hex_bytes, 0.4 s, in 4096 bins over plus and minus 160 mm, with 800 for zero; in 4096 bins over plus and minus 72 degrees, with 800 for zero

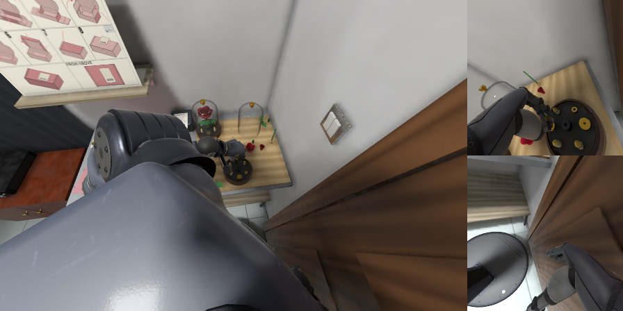R 183 729 -128, -34 90 -27, 60 43 68, 96, tips 15 -12 123, 21 106 124, 4 106 125, -13 107 122, -28 104 102. L 20 633 342, 6 100 5, -85 8 -52, 2, tips 16 -37 124, 24 -54 126, 7 -54 125, -10 -42 56, -22 -41 51. Base. Head 51 60. Camera 1537, 0 87 50, 100 0 0

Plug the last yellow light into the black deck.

800800800800800800000800800800800800800800800800800800800800800800A4E78D9167FF81B958FFF800800800800800800800800800800800800800800800800800800800800
